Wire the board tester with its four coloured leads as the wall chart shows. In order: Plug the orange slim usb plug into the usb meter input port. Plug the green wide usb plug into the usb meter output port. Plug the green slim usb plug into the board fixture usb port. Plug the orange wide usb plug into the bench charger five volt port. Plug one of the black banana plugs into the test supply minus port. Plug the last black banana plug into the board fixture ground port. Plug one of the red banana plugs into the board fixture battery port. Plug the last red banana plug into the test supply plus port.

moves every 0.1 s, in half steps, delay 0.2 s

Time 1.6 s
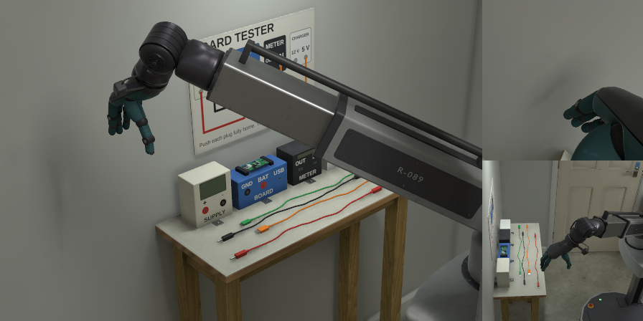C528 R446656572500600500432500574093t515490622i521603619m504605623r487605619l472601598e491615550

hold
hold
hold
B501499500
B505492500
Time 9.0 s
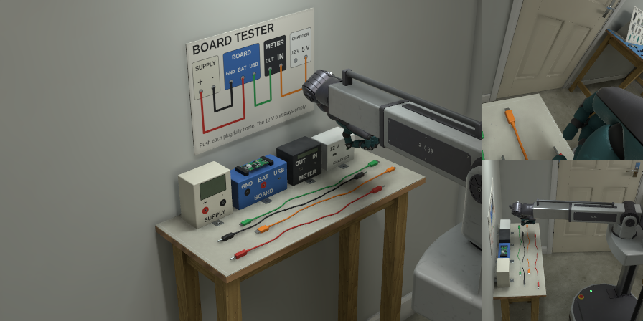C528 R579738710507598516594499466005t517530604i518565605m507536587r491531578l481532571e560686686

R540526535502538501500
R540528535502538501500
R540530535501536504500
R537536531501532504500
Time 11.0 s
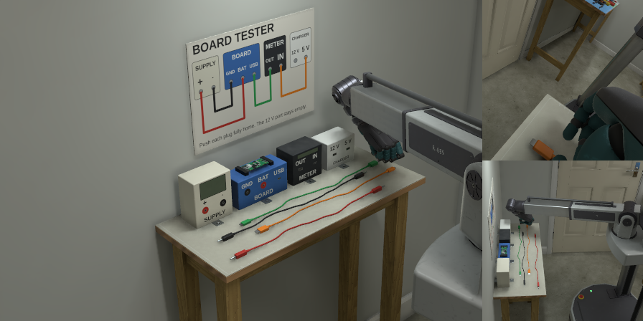C528 R596754724510598514569503427005t517530604i518565605m507536587r491531578l481532571e576700711

R505526505502498499500
R503520503
R500516500
R500514500
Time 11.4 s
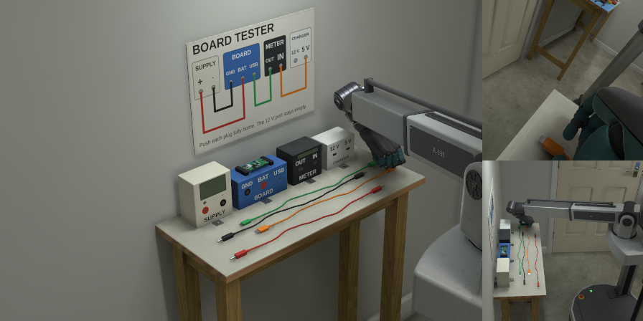C528 R597760725510598515569503428005t517530604i518565605m507536587r491531578l481532571e577705711

R500512500
R501508502
hold
R498500501
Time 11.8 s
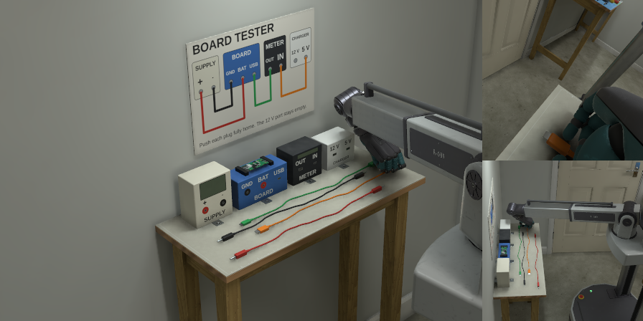C528 R597763725511598515569504428005t517530604i518565605m507536587r491531578l481532571e577707711

hold
hold
R500502500
R500504500
R500504500
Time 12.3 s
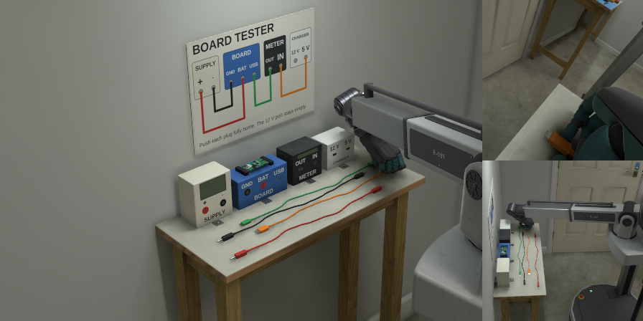C528 R597763725510598515569504428005t517530604i518565605m507536587r491531578l481532571e577708711

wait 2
R499504498t500503500i500498500
R499504496t500505500i500496500
hold
Ri500496500
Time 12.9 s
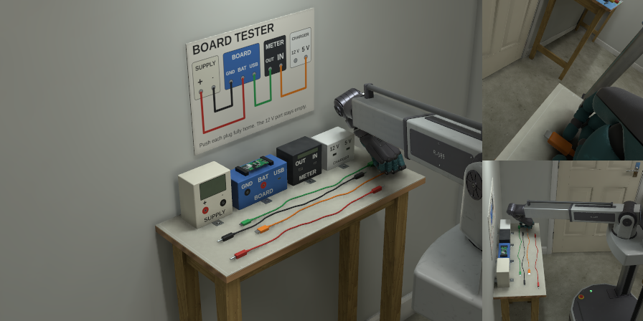C528 R597763724511598515569503428003t517531604i518563604m507536587r491531578l481532571e578708711

Rt500502500i501496500
Rt500498500i500500501
Rt500500499i500498499m500499498r500499498l501500499
Rt500503498i500497498m500498496r500499496l502499496
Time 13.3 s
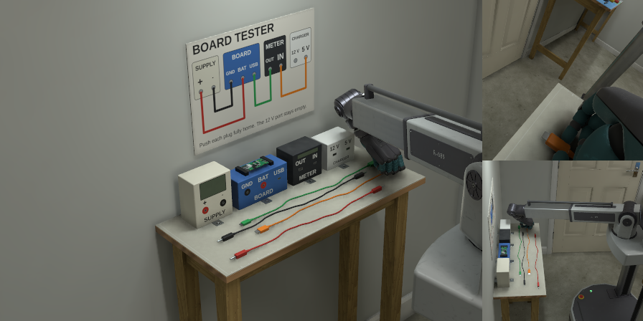C528 R597763724511598515569504428000t518535604i519559604m507536587r491531578l481532571e578708711

Rt501506497i501496497m500498496
Ri501494498m500498496r500499496l502500496
Rt500506498i501494498m500498496r500499496l502500496
Rt500503499i500496499m500498496r500499496l501500496
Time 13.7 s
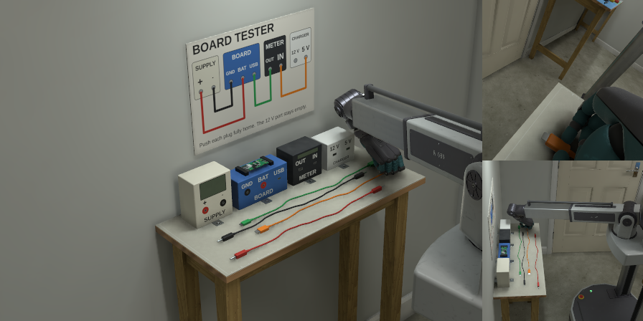C528 R597764724510598515569504428000t518535603i519559603m507535584r491531575l483531567e577708711

Rt500504498i501496498m500499496r500499496l501499496
Rt500505497i501495497m500499496r500499496l500499496
Ri501494497m500499496r500499496l501500496
R500494500m500499496r500499496
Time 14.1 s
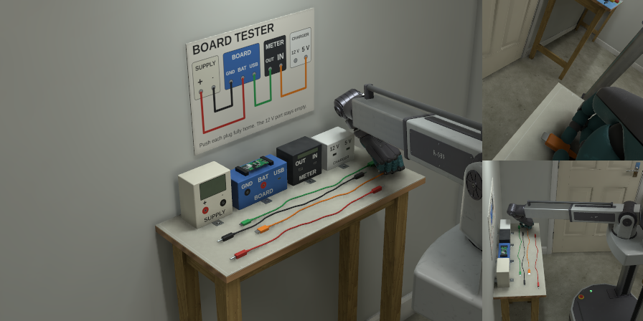C528 R597763724510598515569504428000t518536604i519559604m507533578r492529571l483530561e577708711

R500486500m500499496r500499496
R498482501500496500500t501504498i501495498m500500496r500500496l500500498
R494484500500492500500t501502499i501497499l500500499
R489490499502486499500t500501499m500501500r500501498l500500502
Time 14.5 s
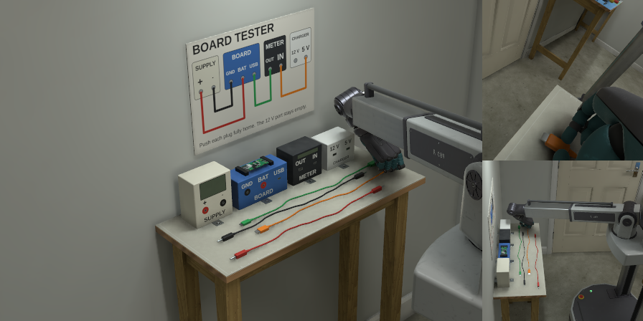C528 R597761724510598515570504429000t518536604i519559604m507531573r492528567l484531557e577706710

R487494497504480501500m500501502r500501500l500500504
R482496496504472501500m500501503r500501501
R478498496504466501500m500501503l500500504
R476500496506464500500
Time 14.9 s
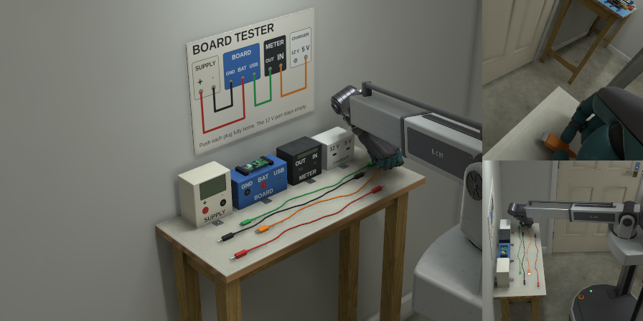C528 R594759724507598518579505439000t518536604i519559604m507533574r492529567l483531559e574704705

R476500496506462500500
R476498496506462500500
R474498495506462500500
R474498495506462500500r499500500
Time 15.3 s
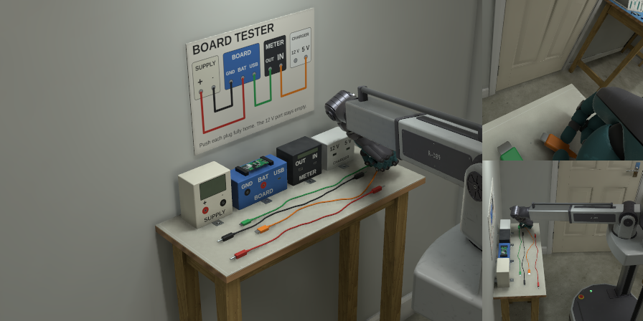C528 R589759723501597523593508463000t518536604i519559604m507533576r492529568l483530561e571704695

R476500496506462500500i500496498
R476498496506462500500i500497498r500500499
R476498496506462500500i500496498
R474498497507460502500
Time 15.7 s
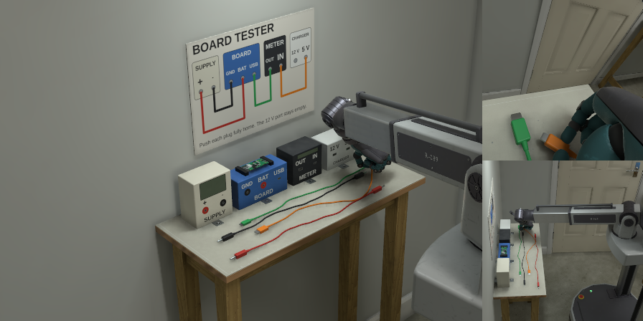C528 R584759722494596527599509491000t518536604i519559604m507533576r492529569l483530561e569704685

R475498499507462502500i501497498
R477498498506462500500i501496498
R476500496506462500500t501503498i501495497m500500499r500500497l501501500
R476500496507462502500t500502499i500496498
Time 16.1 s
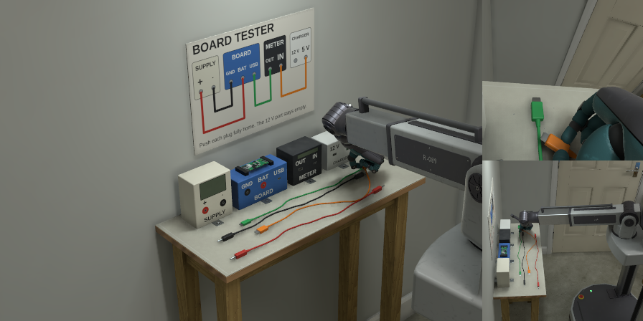C528 R578759721486595528598509519000t518536604i519559604m507533576r492529569l483530561e569704677

R474498497507462502500t501503498m500500498l501500499
R475498499506462500500i501495497m500499497r500500496l501500499
R475500500506462500500t500504497m500499497l501500498
R476502502506468500500t500505497i501494496m500499497
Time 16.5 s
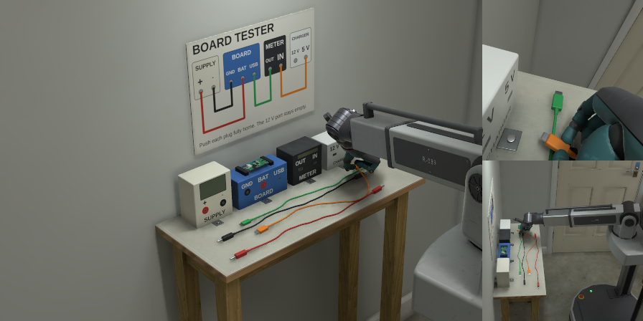C528 R573758721477594527588508546000t518536604i519559604m507533574r492529567l483531559e571704670

R477502506505474503500i501494497r499500497
R478506512502480501500t500504498i501495498m500500498l500500499
R481508515502488501500t501503498i501496498
R489506511t500501499i500498499m500500501r500500499l501500501
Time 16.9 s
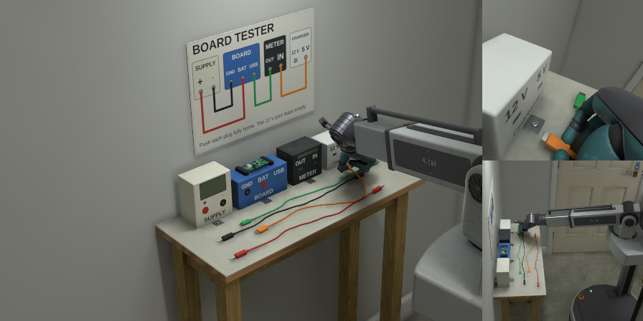C528 R568759722472593524577507563000t518536604i519559603m507532571r492529564l483531557e573705667

Rm500500503r500500501l501500503
R500500500500500500500m500501504r500500502l501500504
Rm500501504r499500502l501500504
R498500501
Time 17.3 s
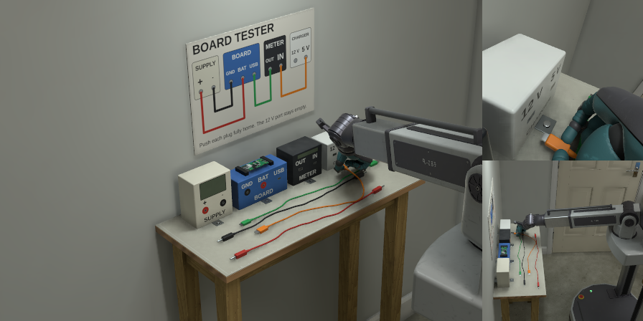C528 R566759723471592524576507565000t518536604i519559604m507533573r492529566l483531559e572706668

R493504504503500503500m500500503r500500501l501500503
R488508508506502507500r500500501
R486508510508504506500m500500502r500500501l501501503
R488506509507504504500t500501499
R489504507
